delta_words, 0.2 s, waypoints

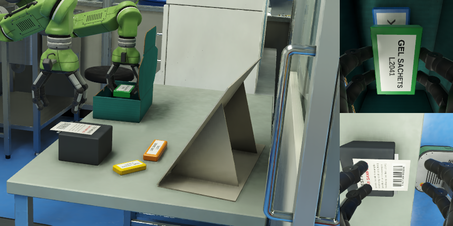R -260 398 1352, 1 100 0, -99 1 15, 73, tips 18 -44 146, 18 45 147, -18 45 147, -18 -44 146. L -127 465 1819, 0 100 0, 99 0 -15, 53, tips 18 34 146, 18 -35 146, -18 -34 146, -18 34 146. Base. Camera 1342, 2 29 96, 100 -6 0

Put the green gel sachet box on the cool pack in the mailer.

R right 0 cw 1 open 1t500500500i500500500m500501500r500500500 L down 36 near 1 tipaway 0 close 15t500492499i500512498m500512498r500487498 B500500500
